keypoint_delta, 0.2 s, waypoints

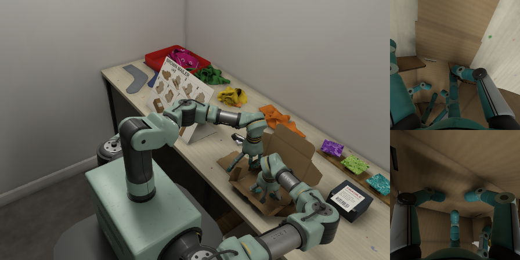R 329 976 804, 13 94 31, -61 -17 77, 40, tips 0 -28 133, 25 14 133, -25 14 133. L 274 934 917, 8 100 5, 11 -6 99, 65, tips 0 1 143, 93 -54 131, -9 -9 147. Base. Camera 984, 2 63 77, 100 -3 0

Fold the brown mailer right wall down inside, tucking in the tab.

R501511499504502494493498509t500493505i506504504m500500500 L505506502488503482492497510t500494497i500500500m510509494 B500501500
